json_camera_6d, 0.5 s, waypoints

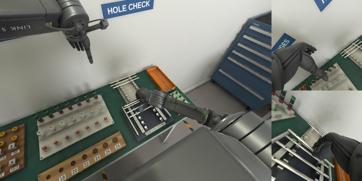R 23 51 710, -10 47 88, -48 -79 37, 4, tips 12 31 105, 20 47 105, 5 47 105, -9 34 53, -18 33 47. L -188 -142 467, 0 62 78, 48 69 -55, 81, tips 13 10 103, 18 -89 104, 3 -90 105, -11 -90 102, -24 -88 86. Base. Head -29 52. Camera 1476, 0 -62 -79
{"right": {"position": [0.023, 0.051, 0.710], "rotation": [-0.871, 0.382, -0.309, -0.480, -0.794, 0.373], "gripper": 0.004, "thumb": [0.012, 0.031, 0.105], "index": [0.020, 0.047, 0.105], "middle": [0.005, 0.047, 0.105], "ring": [-0.009, 0.034, 0.053], "little": [-0.018, 0.033, 0.047]}, "left": {"position": [-0.188, -0.142, 0.467], "rotation": [0.878, -0.375, 0.297, 0.478, 0.688, -0.546], "gripper": 0.081, "thumb": [0.013, 0.010, 0.103], "index": [0.018, -0.089, 0.104], "middle": [0.003, -0.090, 0.105], "ring": [-0.011, -0.090, 0.102], "little": [-0.024, -0.088, 0.086]}, "base": [0.000, 0.000, 0.000], "head": [-0.499, 0.901]}

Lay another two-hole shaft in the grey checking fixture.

{"right": {"position": [0.068, 0.121, 0.671], "rotation": [-0.871, 0.380, -0.312, -0.482, -0.783, 0.393], "gripper": 0.000, "thumb": [0.013, 0.034, 0.104], "index": [0.020, 0.046, 0.105], "middle": [0.005, 0.046, 0.105], "ring": [-0.009, 0.034, 0.053], "little": [-0.018, 0.033, 0.047]}, "left": {"position": [-0.188, -0.142, 0.467], "rotation": [0.878, -0.375, 0.298, 0.478, 0.688, -0.545], "gripper": 0.081, "thumb": [0.013, 0.010, 0.103], "index": [0.018, -0.089, 0.104], "middle": [0.003, -0.090, 0.105], "ring": [-0.011, -0.090, 0.102], "little": [-0.024, -0.088, 0.086]}, "base": [0.000, 0.000, 0.000], "head": [-0.498, 0.900]}
